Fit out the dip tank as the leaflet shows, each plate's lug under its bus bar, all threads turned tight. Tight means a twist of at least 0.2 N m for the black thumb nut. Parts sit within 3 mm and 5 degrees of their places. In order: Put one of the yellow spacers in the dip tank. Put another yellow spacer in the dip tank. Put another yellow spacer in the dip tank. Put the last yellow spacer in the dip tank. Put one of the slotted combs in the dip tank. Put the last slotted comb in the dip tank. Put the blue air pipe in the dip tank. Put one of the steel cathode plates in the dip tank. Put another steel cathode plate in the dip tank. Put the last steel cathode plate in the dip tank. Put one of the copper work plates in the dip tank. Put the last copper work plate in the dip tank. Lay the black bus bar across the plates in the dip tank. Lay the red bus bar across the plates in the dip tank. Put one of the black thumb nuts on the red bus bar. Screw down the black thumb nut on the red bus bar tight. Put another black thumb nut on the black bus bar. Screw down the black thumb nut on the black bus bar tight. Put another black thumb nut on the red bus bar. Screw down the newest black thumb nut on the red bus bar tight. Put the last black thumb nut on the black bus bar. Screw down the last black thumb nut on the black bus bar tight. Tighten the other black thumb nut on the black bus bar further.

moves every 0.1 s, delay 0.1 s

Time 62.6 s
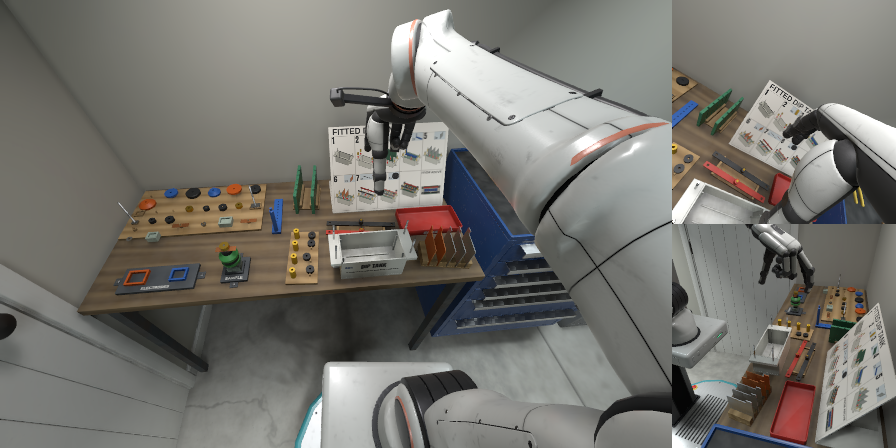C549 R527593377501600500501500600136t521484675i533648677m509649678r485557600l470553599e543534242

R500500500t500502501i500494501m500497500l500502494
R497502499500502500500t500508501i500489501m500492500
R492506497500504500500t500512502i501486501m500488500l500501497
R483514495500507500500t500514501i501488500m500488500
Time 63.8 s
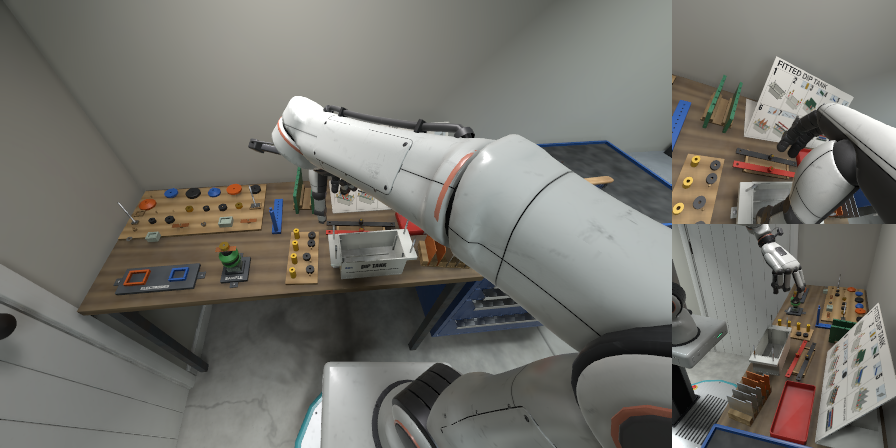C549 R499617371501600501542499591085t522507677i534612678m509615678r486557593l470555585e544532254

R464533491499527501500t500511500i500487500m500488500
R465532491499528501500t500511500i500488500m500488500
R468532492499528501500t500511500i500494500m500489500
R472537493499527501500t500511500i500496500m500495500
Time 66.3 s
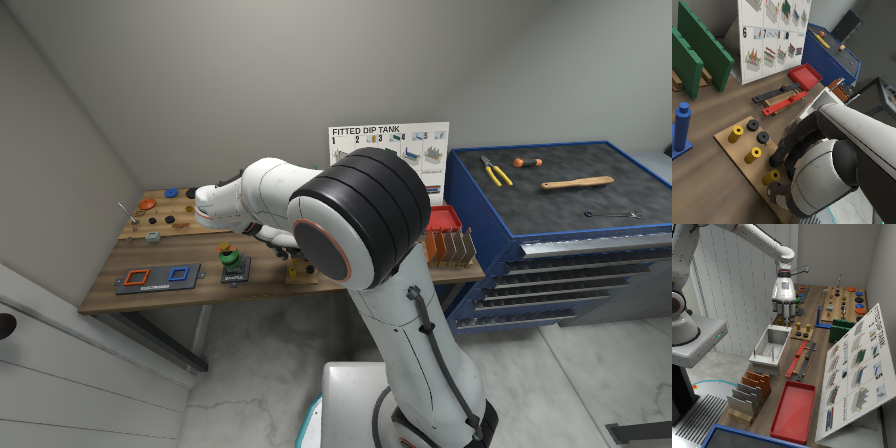C549 R471663364500600500594500535030t521540676i533592678m509592678r486557594l469556585e507545289

R500508499t500505500i500496500m500495500
Rm500495500
R501499499t500504500i500496500m500495500
Rt500503500i500496500m500495500
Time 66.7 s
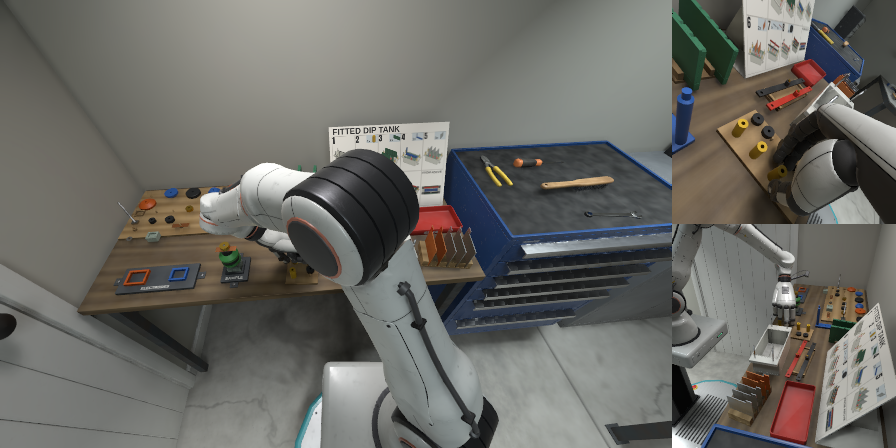C549 R471667364500600499594500535023t521545676i533589678m509588678r486557594l469556585e506546291

Rt500503500i500496500m500495500
Rt500504500i500496500m500495500
Ri500496500m500495500
Rt500504500i500496500m500495500
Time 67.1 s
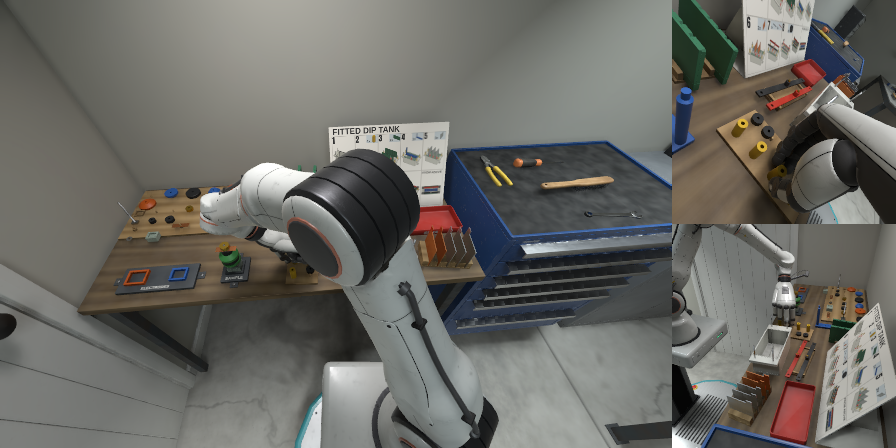C549 R471667364500600499594501535014t521548676i533584678m509582678r486557594l469556585e506546291

Rt500501500i500496500m500495500
Rt500499500i500495500m500499500
Rt500507498i499498499m500497498r500500499l501500499
Rt501515496i499496498m500495497r500500496l501500496
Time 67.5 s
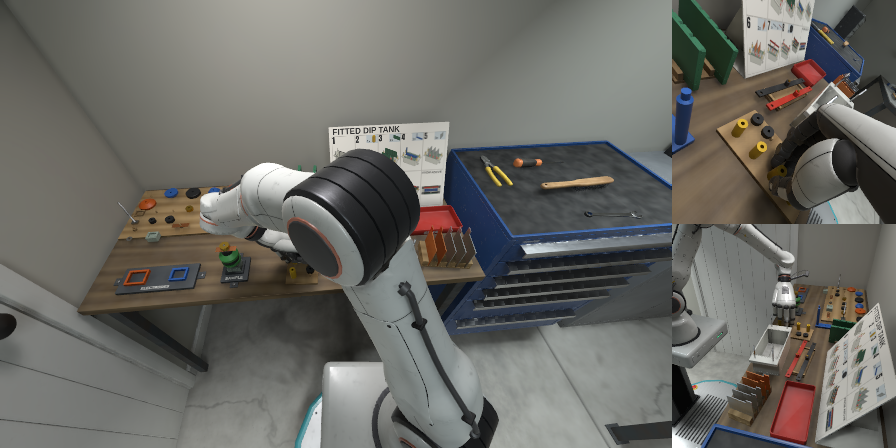C549 R471667364500600499594501535009t521549677i534580678m509578679r486557594l469556585e506546291

Rt502518494i499496497m500494496
R501498499t501513496i499495498m499495497r500500496l501501496
R501490500i499494498m499493497r499500496l501501496
R502480500i498493498r499500496
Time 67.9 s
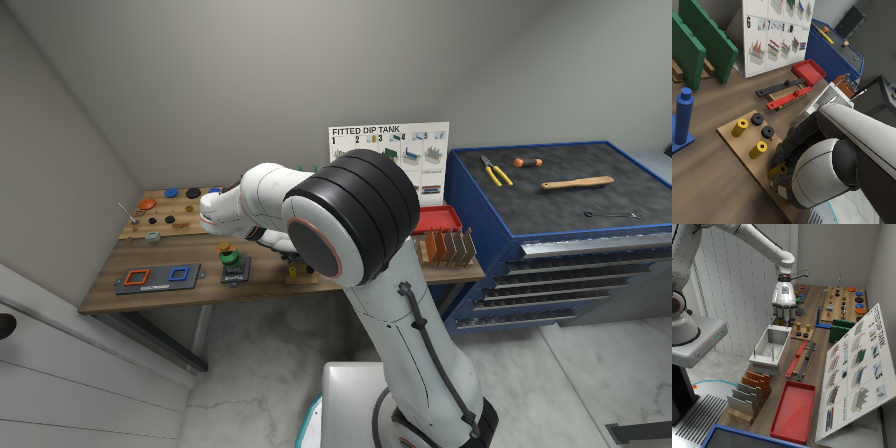C549 R471667364500600499594501535006t522553676i534581678m509578677r486557590l470556581e506546290

R507469501500497500500t500512497r500501496l500501497
R513462502500492500500t500513496r500501496l500501497
R523458504500486500500t501514496i499492498m500493497r500501496l500501497
R531456507501481500500t501516494i499491497m500492496r500501496l500501497
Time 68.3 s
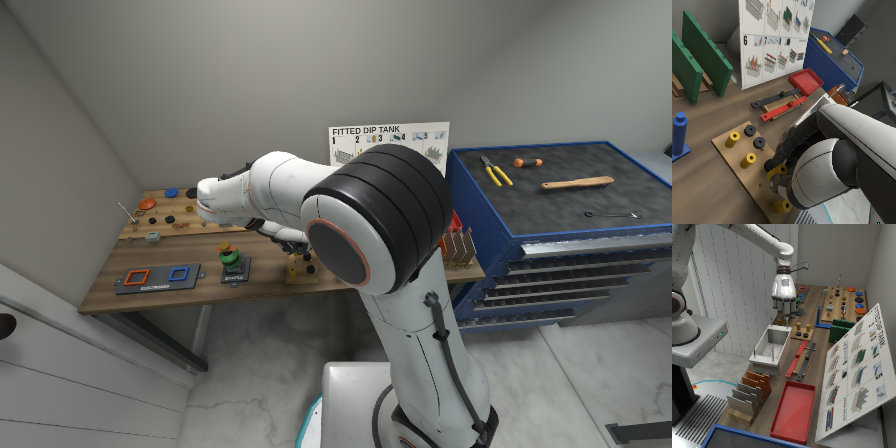C549 R473657365500600499593501538006t522552676i533581678m509577678r486557586l470557577e512541285

R537454509501478500500t501517494l500501497
R539453509500477500500r499502498
R536461508500476499500r499502498l500501498
R534470508501475499500m499491496
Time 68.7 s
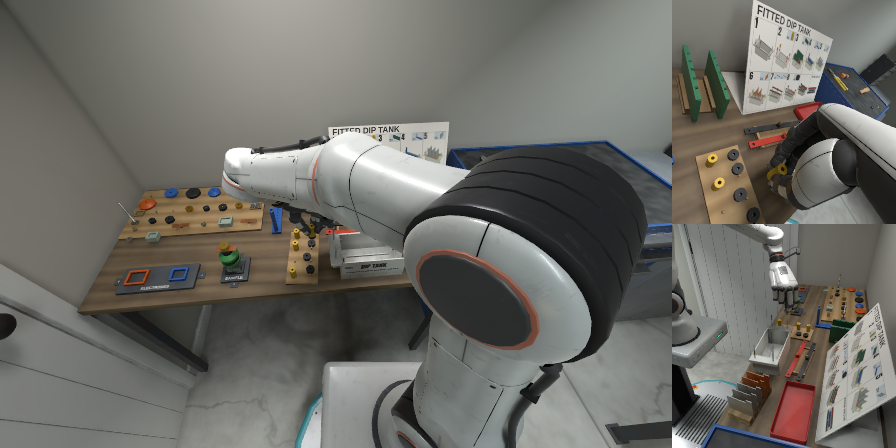C549 R489636368499600499574501567005t522552676i534580678m509578678r486559581l469559573e531533271

R527482506501477500500r500502499
R521492504501481500500
R512503502501488500500
R506509501501494500500
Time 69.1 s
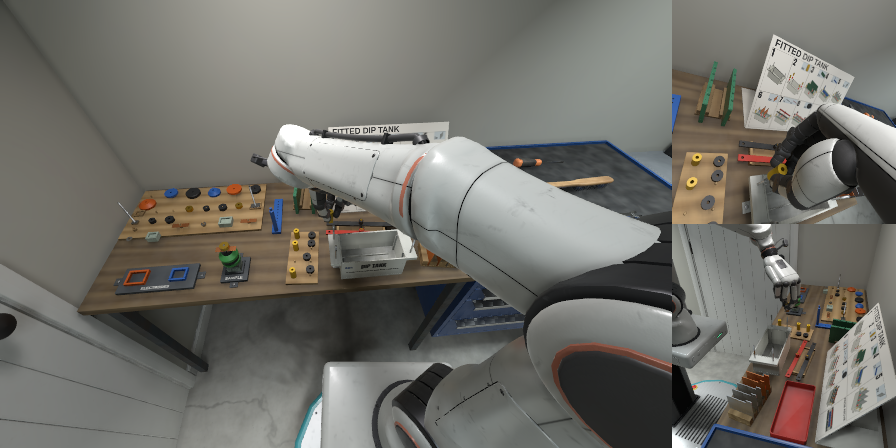C549 R500627371500600499547501588005t522552676i534580678m509577678r486561580l469559572e542532257

R502507500
hold
hold
R501502499503500499500
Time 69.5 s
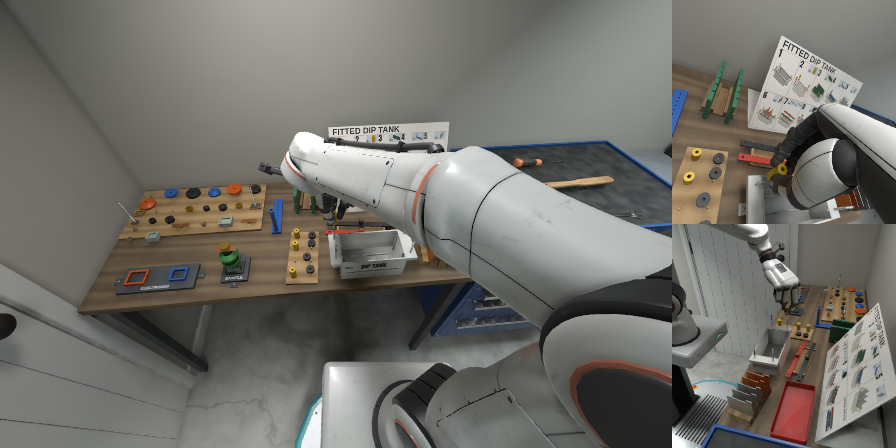C549 R502630372500600500542500591005t522552676i534580678m509577678r486561580l469559572e543532256

R500505499505500498500
R500505499504500498500
R501505499
R501506499
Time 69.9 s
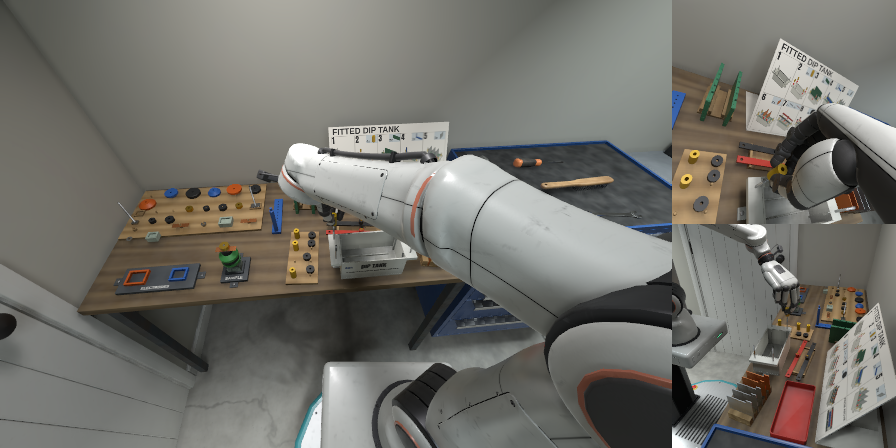C549 R502631372502600505542495591005t522552676i534580678m509577678r486561580l469559572e543532256

R501507499
R501509500
R501512500
R501518499
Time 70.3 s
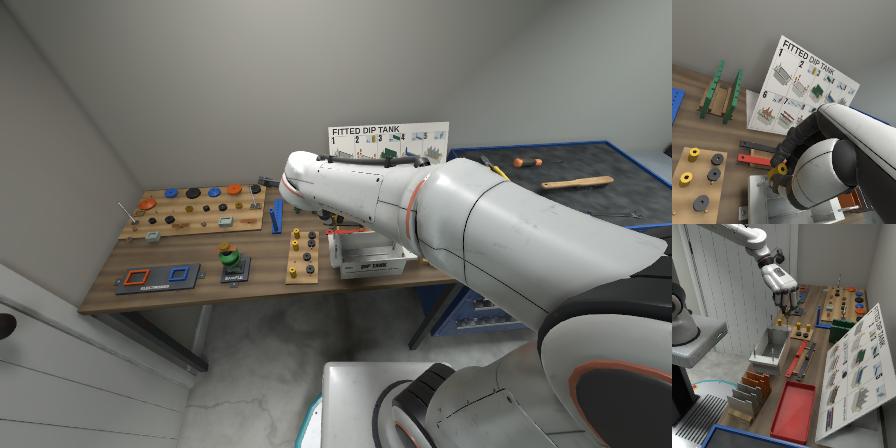C549 R502634372502600505542495591005t522552676i534580678m509577678r486561580l469559572e543532257

R501522499
R501521500
R501518500
R501513499
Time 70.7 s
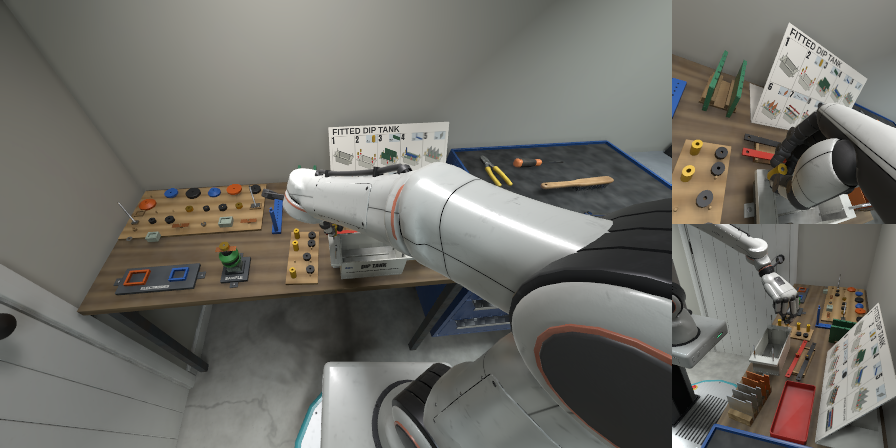C549 R502643372502600504542495591005t522552676i534580678m509577678r486561580l469559572e540532260

R501509499
R501504500
hold
hold
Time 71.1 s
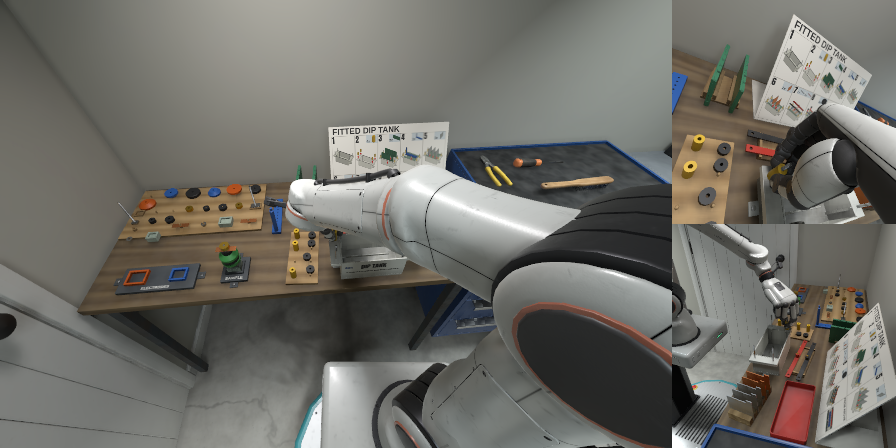C549 R502648372502600505542495591005t522552676i534580678m509577678r486561580l469559572e539532262

Rt500513496i498493497m500494497
Rt500504499i499498499m500498499
Rt500499500i500501500m500501500
Rt500499500i500501500m500501500
Rt500499500i500502500m500502500
Rt500498500i500502500m500502500
